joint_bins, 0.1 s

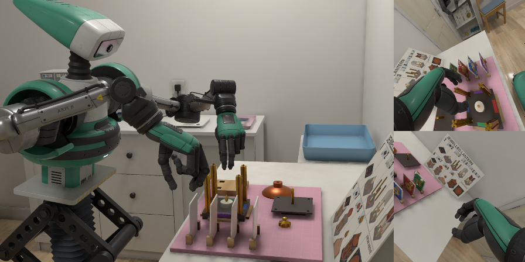R joints 76 95 -51 122 92 -68 14, 441 -345 264, 0 0 -100, 97 26 0, 24, tips 15 27 124, 23 66 125, 6 66 125, -10 40 66, -22 39 60. L joints 65 47 -51 116 83 -76 -8, 443 67 181, -3 -1 -100, -37 93 0, 52, tips 15 -17 124, 23 -84 126, 6 -84 126, -10 -40 66, -22 -39 59. Torso joints 241. Base. Camera 700 -1192 585, -25 94 -24, 97 25 -4

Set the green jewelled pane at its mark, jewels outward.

128 128 128 128 128 128 128 64 128 128 128 128 128 128 128 128 128 128 128 128 128 128 128 130 121 123 128 111 127 152 89 128 126 128 128 130 128 128 131 128 128 128 128 128 128 128 128 128 128 128
